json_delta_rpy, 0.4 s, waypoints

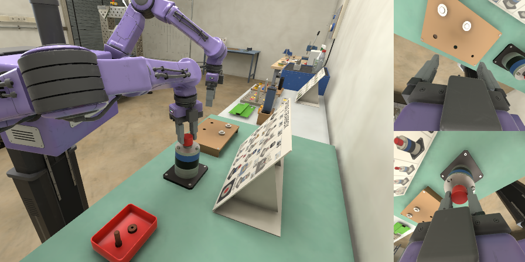R 449 25 153, 6 6 -100, -74 -67 -9, 38. L 491 309 197, 0 0 -100, 0 -100 0, 94. Base. Camera 562 -557 488, -12 88 -46, 98 17 7

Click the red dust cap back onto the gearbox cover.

{"right": {"position": {"x": 1.9, "y": 1.6, "z": -6.4}, "rotation": {"roll": 0.1, "pitch": -0.4, "yaw": 3.4}, "grip": 0.00}, "left": {"position": {"x": 0.1, "y": 0.1, "z": -0.1}}, "base": {"forward": 0.1, "left": 0.0, "turn_left": 0.0}}
